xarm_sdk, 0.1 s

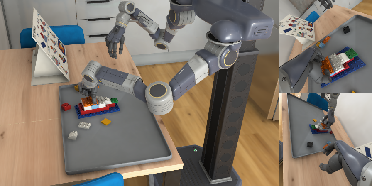R 382 -290 141, 0 0 -100, 70 71 0, 36, tips 15 21 124, 23 73 126, 6 72 126, -10 40 66, -21 39 60. L 546 -27 58, 0 0 -100, -11 99 0, 22, tips 16 -21 106, 17 -73 108, 6 -43 74, -10 -40 66, -21 -39 59. Base. Camera 664 1242 907, -21 -81 -54, -97 24 2
right.set_servo_cartesian([382.3, -289.8, 141.0, -180.0, 0.0, 135.3])
right.set_gripper_position(323)
right.move_thumb(15.2, 21.2, 124.5)
right.move_index(23.2, 72.9, 125.6)
right.move_middle(6.2, 72.4, 125.6)
right.move_ring(-9.6, 40.1, 65.8)
right.move_little(-21.3, 38.7, 59.7)
left.set_servo_cartesian([546.1, -26.5, 57.5, -179.9, -0.2, -173.9])
left.set_gripper_position(193)
left.move_thumb(16.3, -21.0, 106.1)
left.move_index(16.6, -72.5, 107.5)
left.move_middle(6.4, -43.1, 74.0)
left.move_ring(-9.8, -40.4, 66.3)
left.move_little(-21.0, -39.0, 59.4)
base.move(0.0, 0.0, 0.0)

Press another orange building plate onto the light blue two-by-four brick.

right.set_servo_cartesian([381.5, -289.4, 141.5, -180.0, 0.1, 135.3])
right.set_gripper_position(322)
right.move_thumb(15.1, 21.4, 124.5)
right.move_index(23.5, 73.2, 125.9)
right.move_middle(6.1, 72.3, 125.6)
right.move_ring(-9.6, 40.1, 65.4)
right.move_little(-21.2, 38.6, 59.5)
left.set_servo_cartesian([544.7, -25.4, 36.3, -180.1, -0.1, -173.8])
left.move_thumb(16.3, -20.9, 106.3)
left.move_index(16.3, -72.9, 108.0)
left.move_middle(6.4, -43.1, 74.1)
left.move_ring(-9.9, -40.4, 66.2)
left.move_little(-20.8, -38.9, 59.5)
